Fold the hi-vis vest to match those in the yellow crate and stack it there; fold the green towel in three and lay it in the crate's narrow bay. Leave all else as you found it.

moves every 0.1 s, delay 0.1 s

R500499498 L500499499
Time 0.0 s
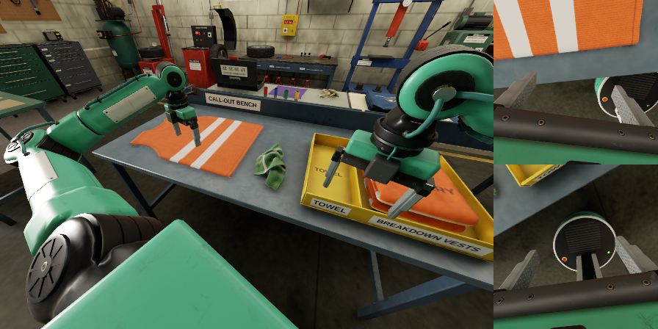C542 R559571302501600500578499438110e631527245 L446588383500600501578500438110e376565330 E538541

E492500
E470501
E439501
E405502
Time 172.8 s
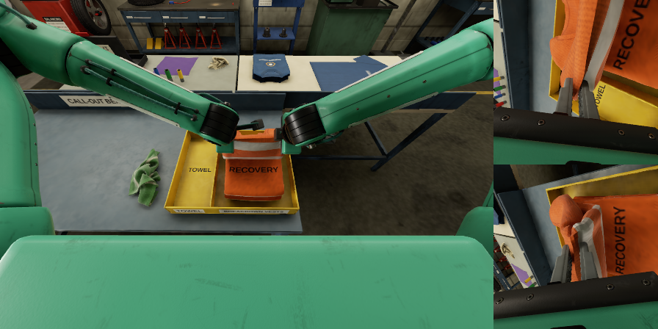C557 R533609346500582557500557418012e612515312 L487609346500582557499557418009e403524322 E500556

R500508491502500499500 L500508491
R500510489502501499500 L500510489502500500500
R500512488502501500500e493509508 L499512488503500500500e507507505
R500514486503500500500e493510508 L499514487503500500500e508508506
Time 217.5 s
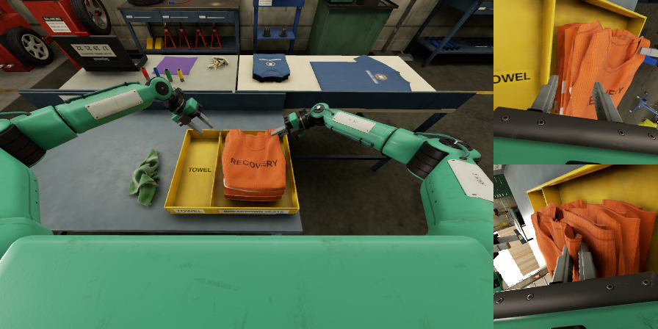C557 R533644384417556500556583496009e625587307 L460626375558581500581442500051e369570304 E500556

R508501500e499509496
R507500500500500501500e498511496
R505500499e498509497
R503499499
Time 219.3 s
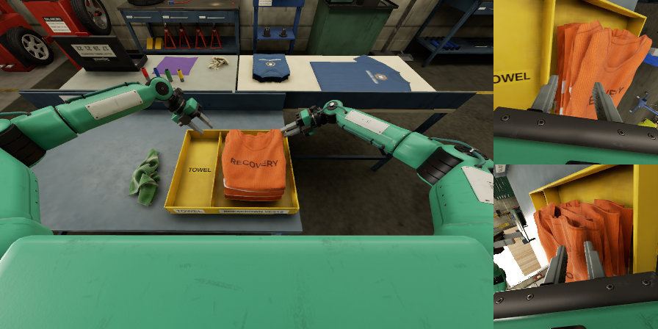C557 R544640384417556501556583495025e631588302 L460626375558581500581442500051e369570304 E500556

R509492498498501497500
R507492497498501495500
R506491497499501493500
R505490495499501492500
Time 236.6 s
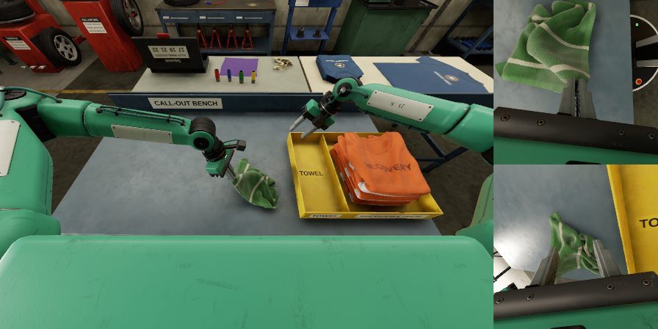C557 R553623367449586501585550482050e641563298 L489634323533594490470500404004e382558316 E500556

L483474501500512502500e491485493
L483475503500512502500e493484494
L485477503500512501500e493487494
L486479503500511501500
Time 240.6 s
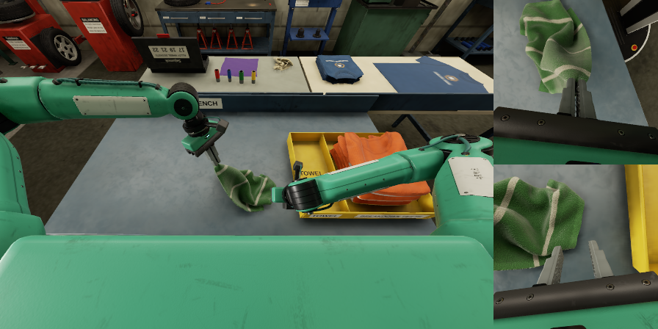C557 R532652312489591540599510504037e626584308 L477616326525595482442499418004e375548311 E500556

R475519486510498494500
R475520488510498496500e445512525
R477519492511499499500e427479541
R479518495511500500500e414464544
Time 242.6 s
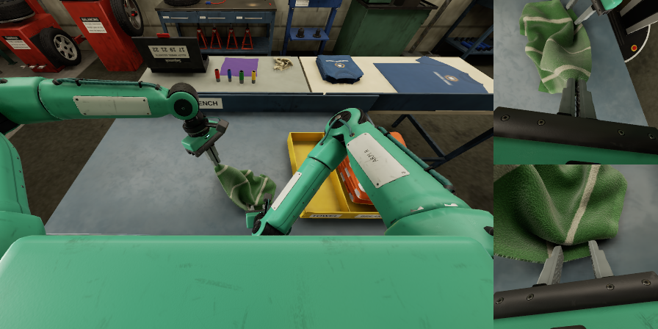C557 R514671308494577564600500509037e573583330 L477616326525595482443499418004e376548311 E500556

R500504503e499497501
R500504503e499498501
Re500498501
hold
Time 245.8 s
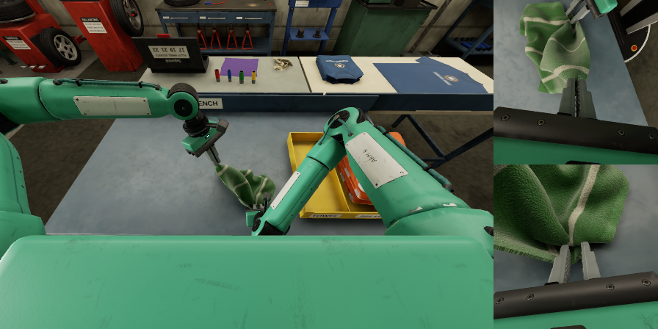C557 R514673310494577564600501509016e573583331 L477616326525595482443499418004e376548311 E500556

R501501499500500500495
hold
hold
hold
R500501499500500499494
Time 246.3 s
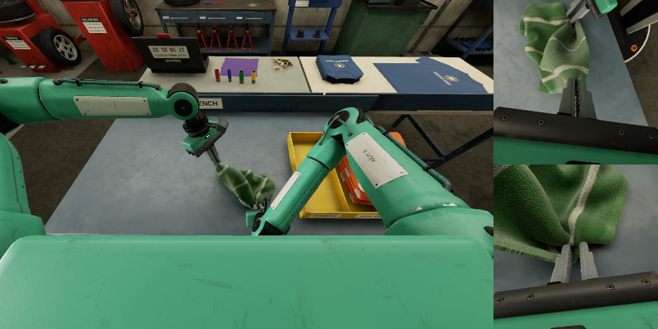C557 R514673310494576564600501509012e573583330 L477616326525595482443499418004e376548311 E500556

R500501499500500499494
R501501499499500500500
hold
hold
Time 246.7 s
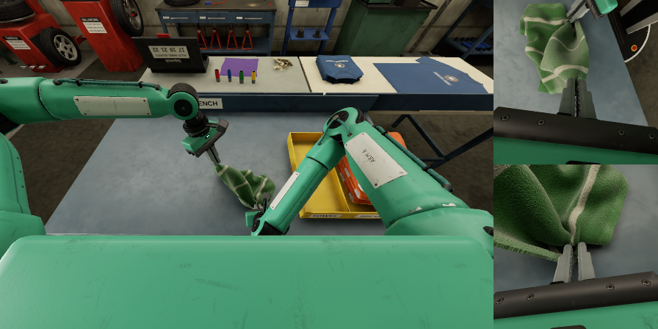C557 R514673310494577564600500509007e572583330 L477616326525595482443499418004e376548311 E500556

hold
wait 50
R501498501499501500500e500492503 L500499500500499500500
R502493503497501500500 L500498501500498500500
R504487505495501499500 L500498501500496500500
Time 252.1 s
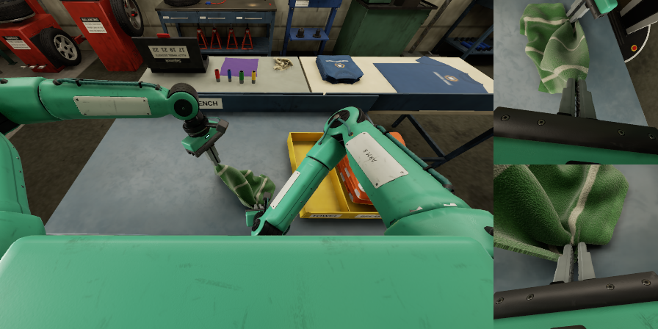C557 R514673310494577563600501508007e572582331 L477616326525595482443499418004e375548311 E500556

R505482506494501499500 L500498501500495500500
R506478508493501499500 L500497501501495500500
R506476509492501500500 L499496502501494500500
R506475509492501500500 L499496502500493500500
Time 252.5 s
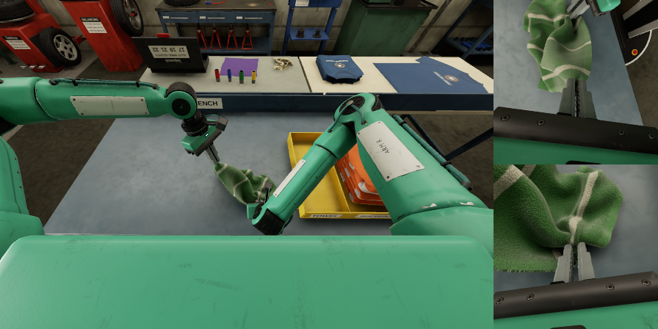C557 R516666313496582557600500507007e577572332 L476615327526595484449500414004e374548310 E500556

R506475509492502499500 L499497502500493500500
R506476508492502499500 L499497503500494500500
R507476508493501500500 L498496503500494500500
R508476508493501500500 L498496502500494500500
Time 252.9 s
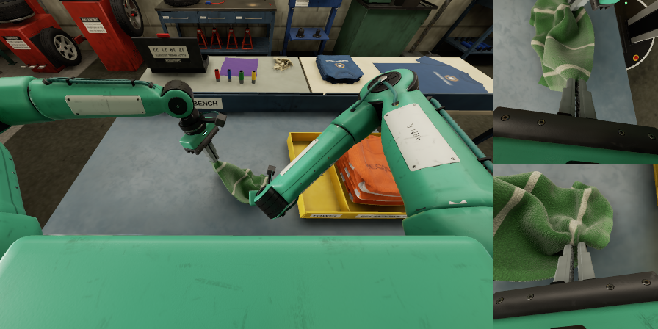C557 R518656317498588547600500505007e586558332 L476614328528595486457500410004e373547309 E500556

R507475509494501500500 L499495502501494500500
R507475509494501500500 L498495502501494500500
R507476508493500500500 L498495502500494500500
R508476508493500499500e517470490 L498495502500494500500e499495498
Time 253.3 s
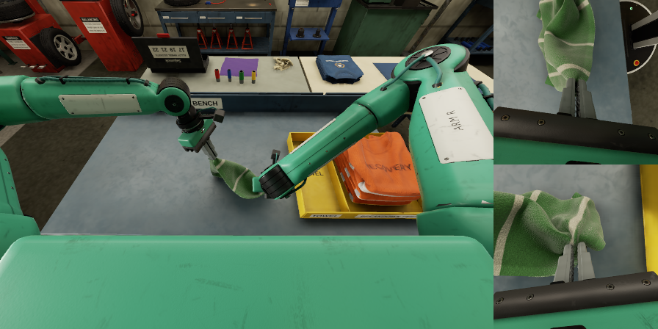C557 R521646321498592538600500503007e594546329 L475613330529595489465500406004e372547307 E500556

R508476509494501499500e515471490 L498495503500495500500
R508475509494501500500 L497494503500494500500
R508476508493501500500 L496494502500494500500
R508476507493501500500 L497494502500494500500
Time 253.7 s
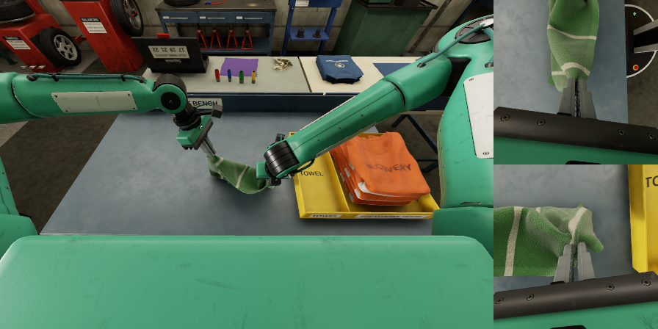C557 R524636325499596529600500503007e601534325 L473611331530595491473500404003e371545306 E500556

R508476507494501500500 L497494502500495500500
R508476508494501500500 L497494503500495500500
R508476508493501500500 L497493503500494501500
R508476508493501500500e512486488 L496493502500494501500
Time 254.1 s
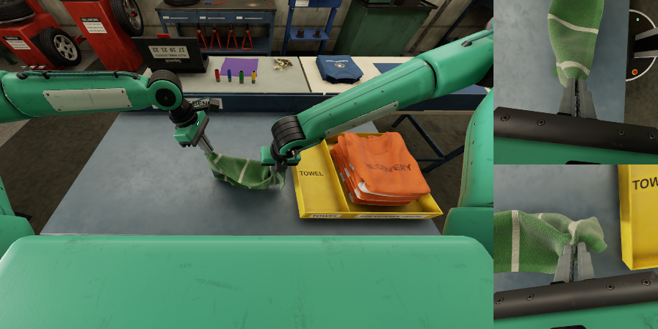C557 R527626328499598519600500501007e608527319 L472609333531595494480500402003e369544304 E500556

R509476508493500500500 L496493502500494500500
R509475507494500500500 L496493502500494500500
R509476507494501499500 L496492503501495500500
R509478507494501499500 L497492502501495500500
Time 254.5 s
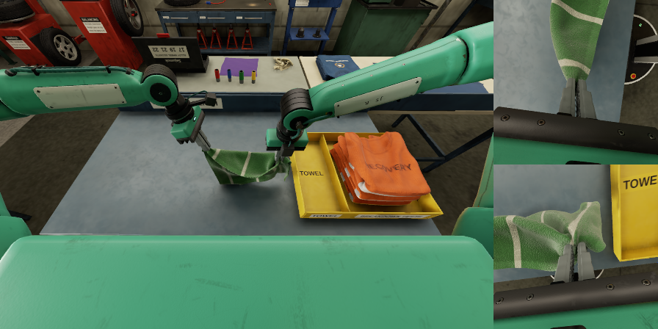C557 R531616332499600509600501501007e614522314 L470606334530595496489499401003e368543303 E500556

R507480506494501500500 L497493502500495500500
R506484505496501500500 L497495501500496500500
R505489503497500500500 L498496501
R503494500 L499497500500499500500
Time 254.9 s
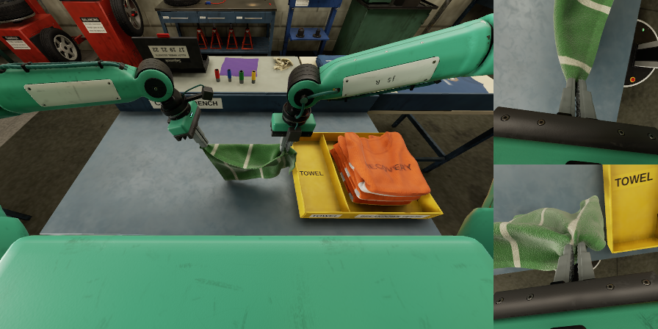C557 R534607335500600501600500499007e618520311 L468603335531595498495500400003e366542301 E500556

hold
hold
hold
hold
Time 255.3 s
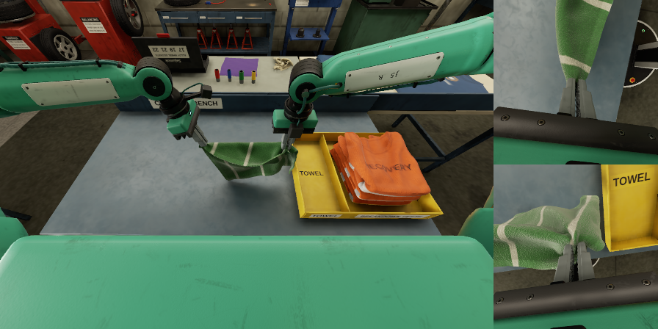C557 R534606335500600500600500500007e618520310 L468603336531595499496500400003e366542301 E500556

hold
R500499499 L501500498
hold
hold
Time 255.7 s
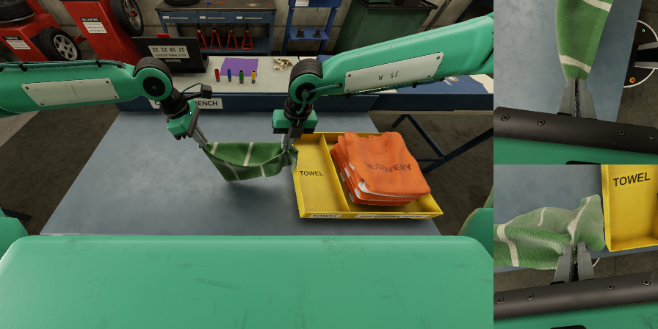C557 R534606335500600500600500500007e618520310 L468603336531595499496500400003e366542301 E500556

L501499499
hold
hold
hold
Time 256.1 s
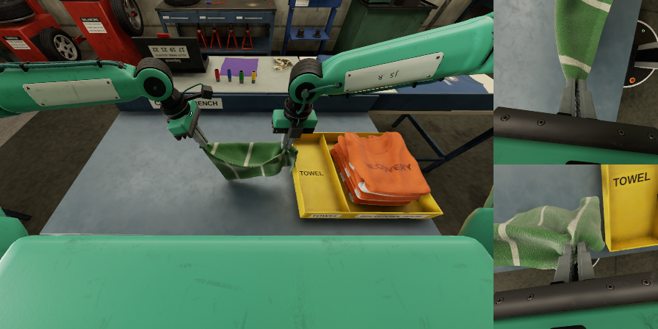C557 R534606335500600500600500500007e618520310 L468603336531595499496500400003e366542301 E500556

hold
hold
hold
hold
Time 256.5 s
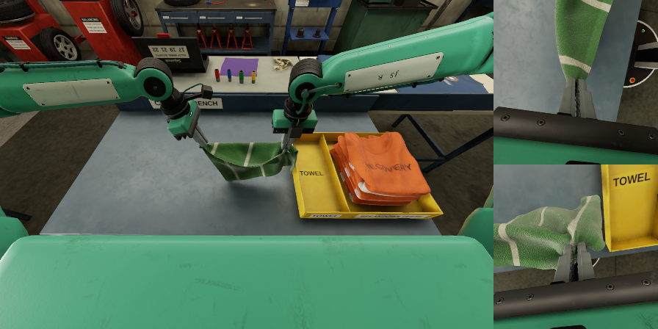C557 R534606335500600500600500500007e618520310 L468603336531595499496500400003e366542301 E500556

hold
hold
R501499499
R504499498
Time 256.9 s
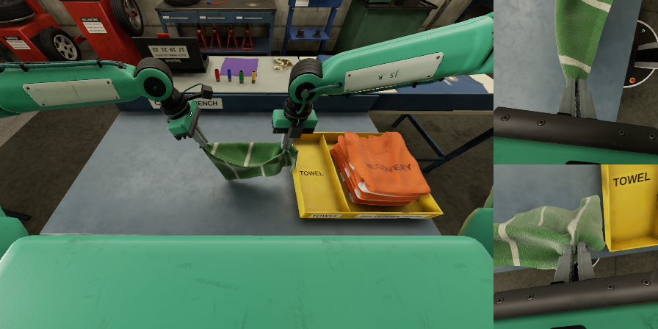C557 R534606335500600500600500500007e618520310 L468603336531595499496500400003e366542301 E500556

R506499498
R507499498e503498497
R506499498
R506499498
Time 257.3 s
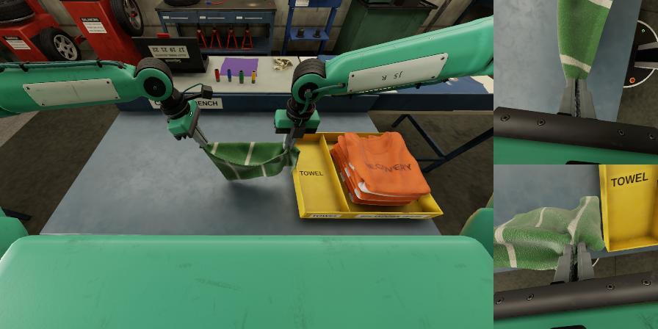C557 R536606335500600500600500500007e620520309 L468603336531595499496500400003e366542301 E500556

R506499498
R506498498
R507498498
R507499498
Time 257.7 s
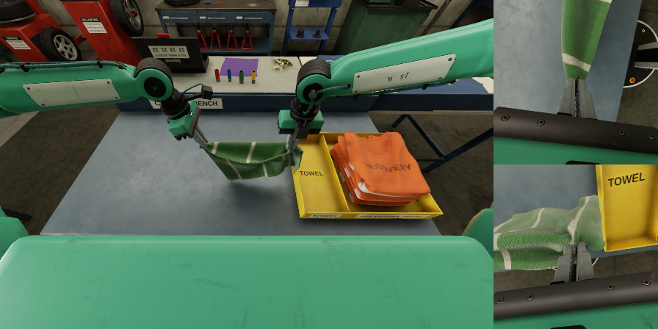C557 R539606335500600500600500500007e622520308 L468603336531595499496500400003e366542301 E500556

R506499498
R506499498
R506499499
R505499499
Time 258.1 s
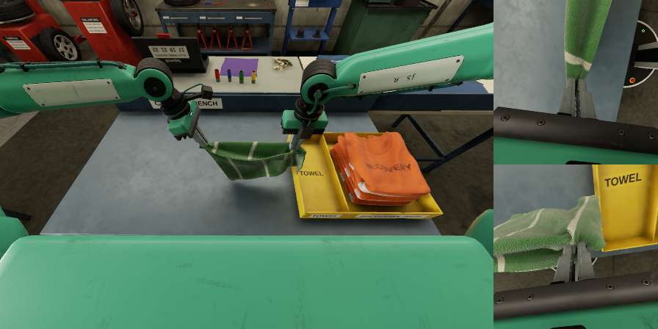C557 R541606334500600500600500500007e624520306 L468603336531595499496500400003e366542301 E500556

hold
hold
hold
hold
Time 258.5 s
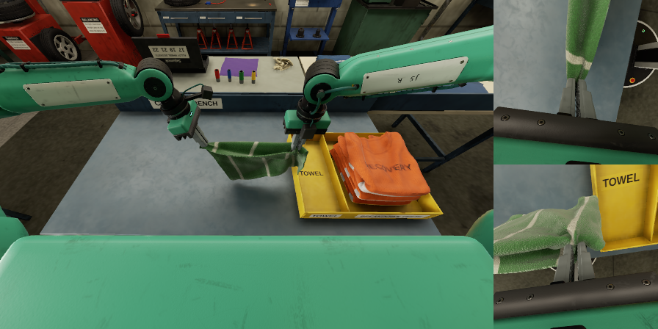C557 R542606335500600500600500500007e625521305 L468603336531595499496500400003e366542301 E500556

hold
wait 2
B500501500
B501509500
B503524500
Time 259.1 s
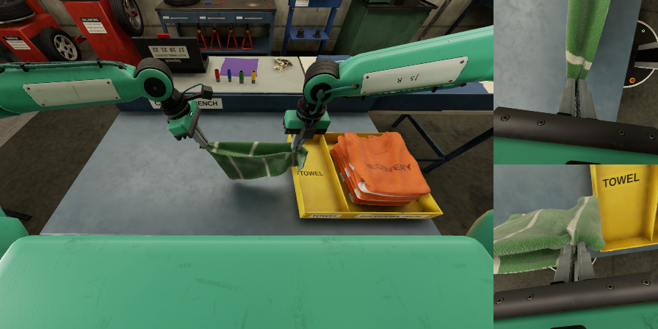C557 R542606335500600500600500500007e625521305 L468603336531595499496500400003e366542301 E500556

B505539500
B506551500
B506557501
R498499498500501499500 B506559501
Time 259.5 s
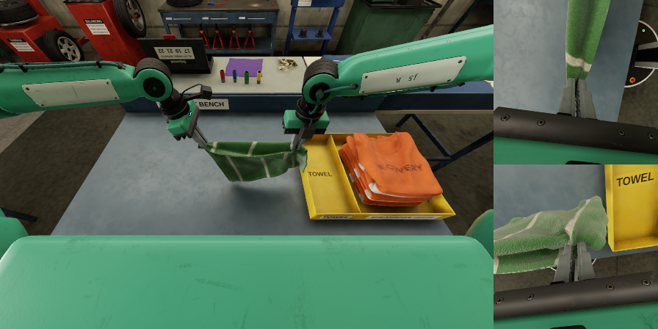C557 R541606335499600500600501500007e623520306 L467603336530595499496500400003e364542301 E500556

B506554501
R504499498501500500500 B506544500
B504531500
B502516500
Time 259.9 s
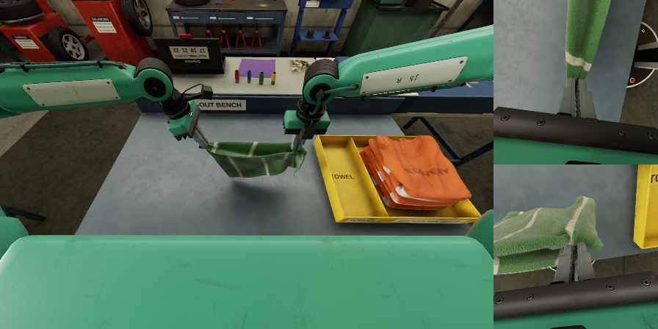C557 R543606334501600500600499499007e627520305 L469603336531595499496500400003e368542301 E500556

hold
hold
hold
hold
